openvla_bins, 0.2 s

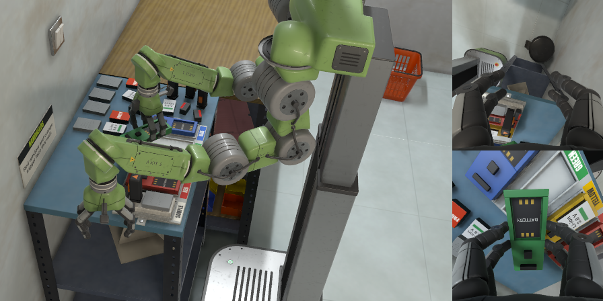R -243 -61 1736, -10 74 67, 66 55 -51, 54, tips 18 -35 146, 18 35 146, -18 35 146, -18 -35 146. L -285 185 1345, -9 73 67, -99 3 -16, 76, tips 18 46 146, 18 -46 147, -18 -46 147, -18 46 147. Base. Camera 1226, 9 -74 -67

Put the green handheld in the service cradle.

152 125 137 121 187 182 79 128 128 128 128 128 128 128 128 128 128 128 128 128 128 128 128 128 128 155 128 128 128 128 128 128 128 128 128 128 128 128 128 128 128
